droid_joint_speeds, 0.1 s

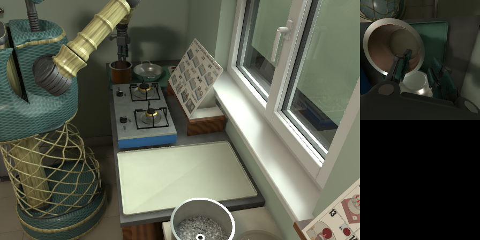R joints 129 -8 59 99 -49 -55 117, 560 288 146, 0 0 -100, 56 83 1, 48. Torso joints 556. Base. Camera -42 -1590 1006, 40 72 -57, 89 -46 5

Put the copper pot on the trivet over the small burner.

[-0.05, -0.09, -0.11, 0.02, -0.03, 0.15, 0.03, 0.66, 0.000, 0.000, 0.000, 0.00]
